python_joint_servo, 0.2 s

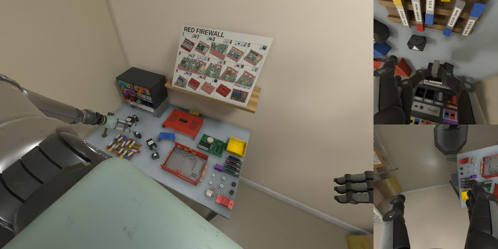R joints 152 53 -126 131 -81 37 70, 383 -270 1329, 0 0 -100, 0 100 0, 126, tips 0 -75 145, 23 74 147, 0 74 147, -23 74 147. L joints 7 96 -74 79 14 20 16, 365 706 968, 58 -6 -81, -12 98 -16, 6, tips 0 11 144, 23 -82 143, 0 -12 145, -23 -82 143. Torso joints 932. Base. Camera 117 45 1654, 53 36 -76, 56 -83 0
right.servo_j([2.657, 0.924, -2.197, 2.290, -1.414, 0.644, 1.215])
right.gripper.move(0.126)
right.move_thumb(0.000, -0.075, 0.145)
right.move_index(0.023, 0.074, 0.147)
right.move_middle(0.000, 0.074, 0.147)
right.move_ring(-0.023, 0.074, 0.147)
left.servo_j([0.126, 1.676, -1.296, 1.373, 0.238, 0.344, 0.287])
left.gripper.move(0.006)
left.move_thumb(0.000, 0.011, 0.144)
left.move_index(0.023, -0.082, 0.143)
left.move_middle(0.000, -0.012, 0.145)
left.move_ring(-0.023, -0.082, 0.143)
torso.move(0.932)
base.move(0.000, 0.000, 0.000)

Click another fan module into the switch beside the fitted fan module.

right.servo_j([2.656, 0.921, -2.196, 2.288, -1.412, 0.645, 1.217])
left.servo_j([0.142, 1.725, -1.255, 1.410, 0.181, 0.360, 0.285])
left.gripper.move(0.000)
left.move_thumb(0.000, -0.012, 0.131)
left.move_index(0.023, -0.078, 0.145)
left.move_middle(0.000, 0.023, 0.124)
left.move_ring(-0.023, -0.078, 0.145)
